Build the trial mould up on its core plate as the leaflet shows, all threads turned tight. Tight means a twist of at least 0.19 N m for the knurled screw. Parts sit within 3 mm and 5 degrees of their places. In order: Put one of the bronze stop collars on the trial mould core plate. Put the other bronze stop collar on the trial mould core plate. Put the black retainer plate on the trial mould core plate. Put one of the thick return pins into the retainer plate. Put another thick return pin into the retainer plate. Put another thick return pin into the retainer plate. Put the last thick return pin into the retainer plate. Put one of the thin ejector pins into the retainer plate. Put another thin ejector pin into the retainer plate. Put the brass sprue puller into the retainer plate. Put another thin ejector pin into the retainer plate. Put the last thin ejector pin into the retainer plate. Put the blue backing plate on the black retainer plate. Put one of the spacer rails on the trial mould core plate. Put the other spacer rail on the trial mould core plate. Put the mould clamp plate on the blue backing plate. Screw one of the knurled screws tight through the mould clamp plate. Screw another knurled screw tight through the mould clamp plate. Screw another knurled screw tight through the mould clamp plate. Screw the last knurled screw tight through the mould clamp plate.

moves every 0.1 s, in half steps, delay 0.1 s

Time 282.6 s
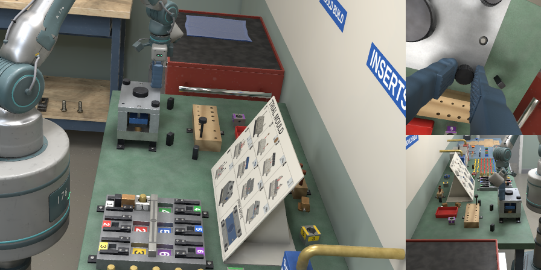C529 R483709705501600508514492599024e437585639

R513496493501618499500
R510496490500618500500
R507496487500620500500
R503496489499620499500
R500496492500614497500
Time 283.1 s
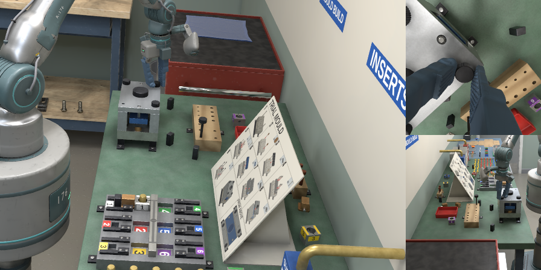C529 R486708703508600503594492533024e436585640

R499496493501580499500
R500498494500542500500
R500498494500522500500
R499498496500514500500
R500498497500510500500
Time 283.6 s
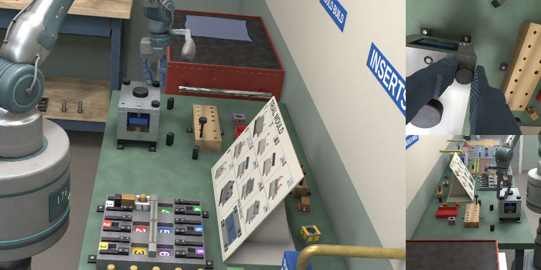C529 R486708702508600499599492493024e436585641

R499498499500508500500
R499498499501506499500
hold
hold
R499498499500502500510
